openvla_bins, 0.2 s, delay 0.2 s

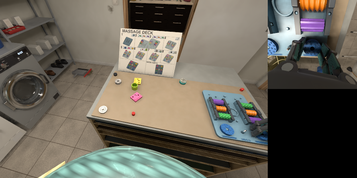R 575 196 493, 0 68 73, 90 31 -29, 51. Camera 540, 0 -69 -73

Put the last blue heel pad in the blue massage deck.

128 128 128 128 128 128 98
